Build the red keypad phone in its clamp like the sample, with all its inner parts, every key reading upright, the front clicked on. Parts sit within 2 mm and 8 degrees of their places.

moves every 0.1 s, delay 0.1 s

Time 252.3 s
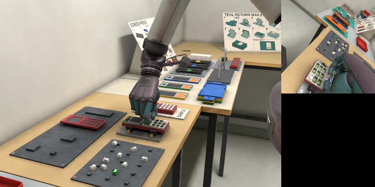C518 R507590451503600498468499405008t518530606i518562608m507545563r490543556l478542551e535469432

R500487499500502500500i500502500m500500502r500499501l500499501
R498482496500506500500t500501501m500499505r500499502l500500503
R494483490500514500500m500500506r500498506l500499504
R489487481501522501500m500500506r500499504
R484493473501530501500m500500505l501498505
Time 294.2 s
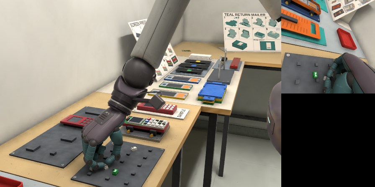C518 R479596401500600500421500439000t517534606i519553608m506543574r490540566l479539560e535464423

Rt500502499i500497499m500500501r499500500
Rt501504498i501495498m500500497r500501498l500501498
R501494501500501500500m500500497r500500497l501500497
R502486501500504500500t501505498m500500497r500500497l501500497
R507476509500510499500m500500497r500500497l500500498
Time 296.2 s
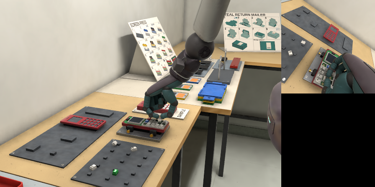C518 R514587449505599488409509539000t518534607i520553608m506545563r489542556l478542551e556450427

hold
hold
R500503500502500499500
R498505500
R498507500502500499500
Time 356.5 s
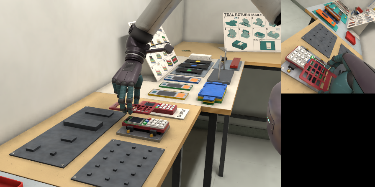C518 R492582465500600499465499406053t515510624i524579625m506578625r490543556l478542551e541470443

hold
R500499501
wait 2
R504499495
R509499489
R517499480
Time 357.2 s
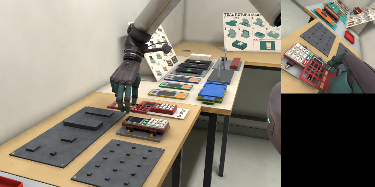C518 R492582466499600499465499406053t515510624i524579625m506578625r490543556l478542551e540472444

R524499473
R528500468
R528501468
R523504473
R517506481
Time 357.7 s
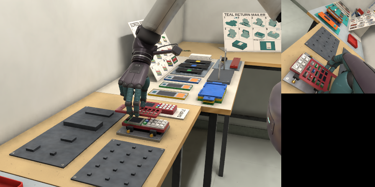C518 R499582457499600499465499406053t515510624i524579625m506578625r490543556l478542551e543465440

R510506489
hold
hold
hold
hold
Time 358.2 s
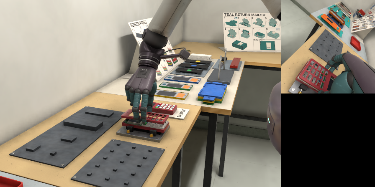C518 R503584452499600499465499406053t515510624i524579625m506578625r490543556l478542551e545463438

R502503499e501502505
R502507499500500501500
R502509499
R501508500
R501506500
hold
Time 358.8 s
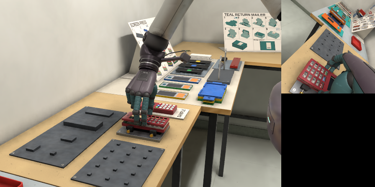C518 R504586452498600499465499406053t515510624i524579625m506578625r490543556l478542551e545464440

R500502500
hold
R500501499
hold
R501500499
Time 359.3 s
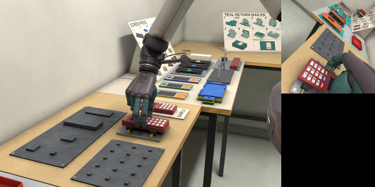C518 R504587452498600499465499406053t515510624i524579625m506578625r490543556l478542551e544465440

R502500499
R502500500
R501500501
R500500501
hold
R500500499
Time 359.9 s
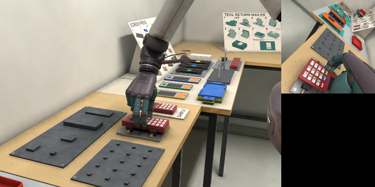C518 R504588452498600499465499406053t515510624i524579625m506578625r490543556l478542551e544465441

hold
R501500499
R502500499
R502500500
R501501501
hold
R501501500
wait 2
R501501499t500512499i499495499m500494499
R501502499t500504500i500498500m500498500
R502499500500500499500t500499500i500501500m500501500
R502496502500500498500t500497500i500503500m500503500
R502491502t500496500i500505500m500505500
R501488501t500494500i500509500m500509500r500498504l501499504
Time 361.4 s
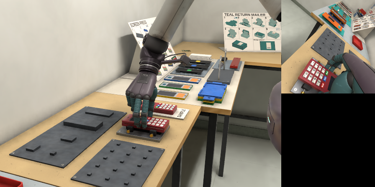C518 R504588452499600499465499406058t515508624i524581625m506581625r490543556l478542551e544465440

R496487496t500498500i500506500m500506500r500499504l500499503
R491489491r500498507l501498505
R488492483l500499503
R488496478t500501500r500501503l500500503
R490499478r500500502l500500503
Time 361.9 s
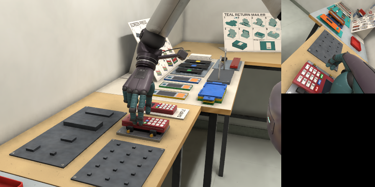C518 R501584450500600499465499406068t515505624i524588625m507588625r490540563l478539556e544463438

R493502481r500500502l501500502
R496503487
R498504492l501500501
R500505496
R500506498
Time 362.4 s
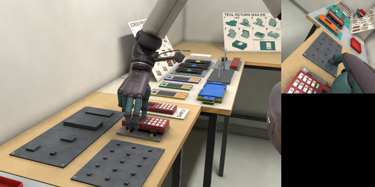C518 R499585444500600500465500406067t515505624i524588625m507588625r490541565l479539559e543463435

R501507499
R501507500
R501508500
R501509500
Rt500502500
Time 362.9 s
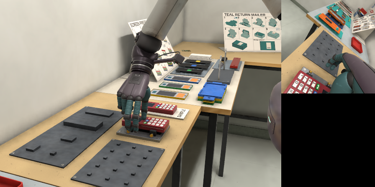C518 R499586443500600501465501406068t515504624i524588625m507588625r490541566l479539559e542463435

Rt500502501
R502504501t499503501
R502500501
R503496502t499503501
R503492503
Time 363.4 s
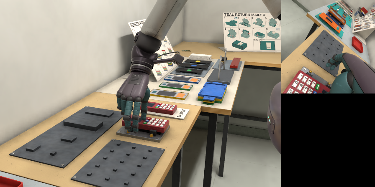C518 R499586443501600501465501406068t515505624i524588625m507588625r490541566l479539559e542463434

R504491507t499503500
R506492512t500500499e507498507
R509495519
R511499523t500498500
R513503522
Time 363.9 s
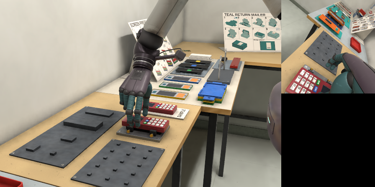C518 R500583447500600500465500406066t515507624i524588625m507588625r490541566l479539559e544462436

R514506517
R511509510
R507510505
R504509501
R502507500
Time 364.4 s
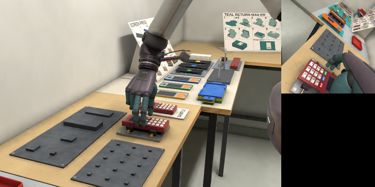C518 R504586453500600499465499406067t515506625i524588625m507588625r490541566l479539559e544464439

R501504500
R501502500
hold
hold
Rt500504500i500494500m500495500
hold
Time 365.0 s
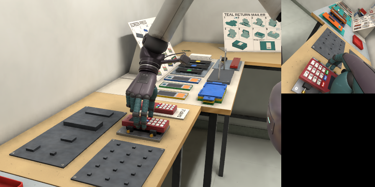C518 R504588453500600499465499406067t515506625i524588625m507588625r490541566l479539559e543466440

Rt500504500i500494500m500495500
Rt500504500i500494500m500495500
Rt500504500i500499500m500495500
Rt500504500m500501500
Rt500503500i499498500m500499500
Rt501508499i499494500m500496499r500500498l500500499
Rt501512499i499491500m500492499r500500497l500500497
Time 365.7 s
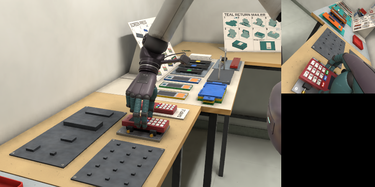C518 R504588453500600499465499406055t515512625i524582625m507582625r490541566l479539559e543466440

Rt501513499m500492499
Rt501514498i500490499m499491498r500500497l501500498
Rr500500497l501501498
Rl501501498
Ri499491499m500492499r500500497l500500498
R501498500l500500498
hold
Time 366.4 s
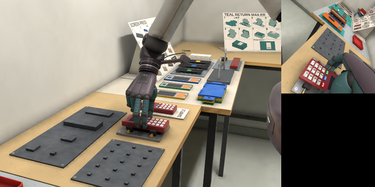C518 R504588453500600499465499406053t515512624i524580625m506581625r490541560l479540554e543466440

R501497500t500514499r500501498l500501498
hold
hold
Rr500501499l500501499
hold
hold
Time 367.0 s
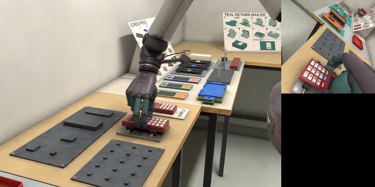C518 R504587452500600499465499406053t515512624i524580625m506581625r490542557l478542551e543465440

R501499501t500507499i500496499m500496499
Rt500499500i500499500m500499500
R501492501t500498500i500502500m500502500
R501482500500501500500t500496500i500504500m500504500
R502467500500506500500t500490500i500510500m500510500r500499502l500499501
R504454498500511500500t500480500i500520500m500521500l501497503
R511442493500518500500t500481499m500520500r500499506l501497504e536459472
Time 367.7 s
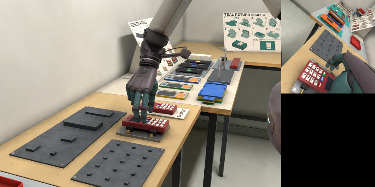C518 R504582453500600500462500407071t515504625i524590626m506590626r490541558l478541552e545463438

R520438488500523500500i499509499r500499504l501499505
R532451482500527500500i500504499m500504499l500500504
R539469478500528500500r500500502
R537486480500527500500l500500502
R530495484500524500500r500500502
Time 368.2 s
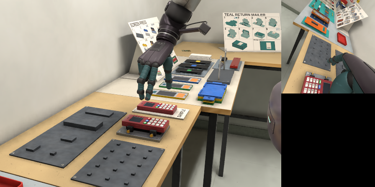C518 R513564448500600500436500423096t515488623i524604625m506606625r490540563l478539558e561447426

R519498490499517500500r500500502l500500502
R511499494r500500502
hold
hold
R501500500
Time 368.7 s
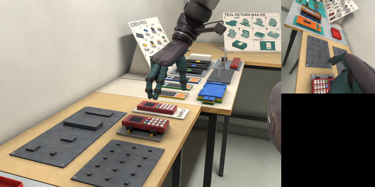C518 R519563444500600499423499436096t515488623i524604625m506606625r490540566l478539560e569442420

hold
hold
hold
hold
hold
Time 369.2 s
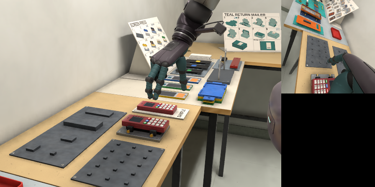C518 R519563444500600499423499437096t515488623i524604625m506606625r490540566l478539560e568442420

hold
hold
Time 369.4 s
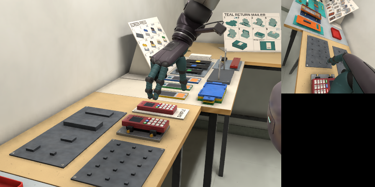C518 R519563444500600499423499436096t515488623i524604625m506606625r490540566l478539560e568442420

hold
hold
hold
hold
hold
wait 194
done
